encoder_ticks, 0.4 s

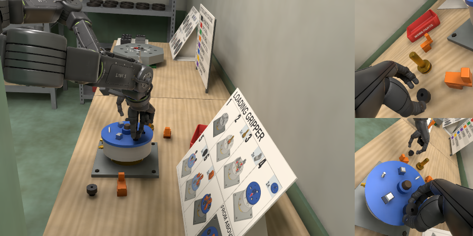R joints 97 28 -113 91 105 -45 -21, 518 -41 980, -4 -19 -98, 23 95 -19, 21, tips 14 23 104, 20 57 105, 5 57 105, -8 34 50, -18 33 46. L joints 87 62 -120 118 29 -50 87, 485 242 907, 1 -3 -100, -100 0 -1, 33, tips 12 -17 104, 20 -63 105, 5 -62 105, -8 -33 56, -18 -33 50. Torso joints 790. Base. Camera 538 -916 1447, 10 90 -43, 99 -7 7
3146,2364,760,3082,3241,1537,1812,21,14,23,104,20,57,105,5,57,105,-8,34,50,-18,33,46,3035,2748,687,3389,2376,1479,3035,33,12,-17,104,20,-63,105,5,-62,105,-8,-33,56,-18,-33,50,790,0,0,2048

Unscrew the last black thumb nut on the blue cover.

3056,2285,879,2880,3417,1238,1117,6,11,36,100,19,50,103,5,51,103,-8,35,48,-18,33,44,3034,2748,687,3389,2375,1479,3036,33,12,-16,104,20,-62,105,5,-62,105,-8,-33,56,-18,-33,50,790,0,0,2048
